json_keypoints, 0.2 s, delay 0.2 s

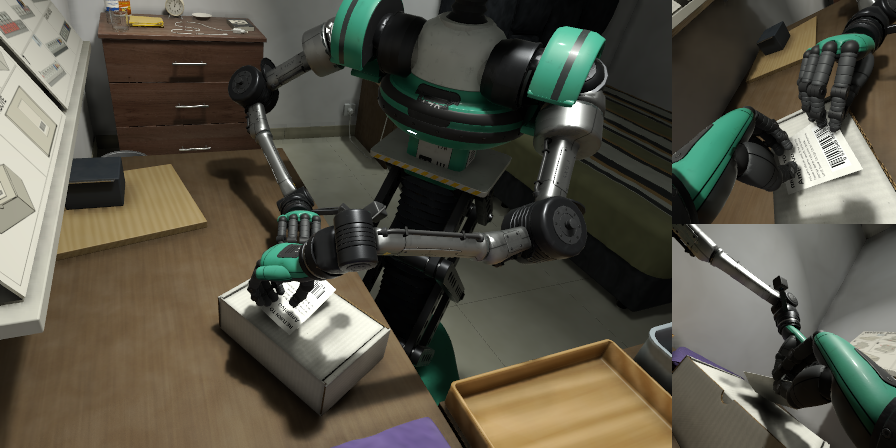R 444 -40 884, 70 57 -42, 32 27 91, 0, tips 15 40 124, 21 52 125, 4 52 125, -13 49 121, -28 49 109. L 523 -29 879, -8 -8 -99, -4 100 -7, 16, tips 15 -31 124, 21 -62 125, 4 -62 125, -13 -63 122, -28 -65 109. Base. Camera 976 294 1402, -73 -40 -56, -54 83 11
{"right": {"points": [359.7, -108.1, 935.2, 440.7, -42.3, 875.2, 447.2, -36.8, 893.3], "thumb": [15.2, 40.4, 123.6], "index": [21.3, 51.6, 125.0], "middle": [3.8, 51.9, 125.2], "ring": [-12.8, 48.9, 121.2], "little": [-27.7, 48.8, 108.9]}, "left": {"points": [532.7, -19.8, 997.8, 522.2, -11.0, 877.3, 523.5, -46.6, 879.9], "thumb": [15.3, -31.5, 124.1], "index": [21.1, -62.3, 125.2], "middle": [4.0, -62.1, 125.2], "ring": [-12.8, -62.9, 121.8], "little": [-27.6, -65.0, 109.2]}, "base": [0.0, 0.0, 0.000]}

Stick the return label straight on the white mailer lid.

{"right": {"points": [357.2, -108.4, 926.8, 438.7, -43.1, 866.9, 445.2, -37.6, 885.0], "thumb": [16.4, 49.2, 119.9], "index": [20.6, 45.0, 122.3], "middle": [4.1, 49.8, 123.8], "ring": [-12.3, 48.2, 121.4], "little": [-27.7, 49.4, 108.9]}, "left": {"points": [532.7, -19.9, 987.5, 522.1, -11.2, 867.0, 523.4, -46.6, 869.6], "thumb": [15.4, -31.4, 124.1], "middle": [4.0, -62.5, 125.2], "little": [-27.7, -64.7, 109.2]}}
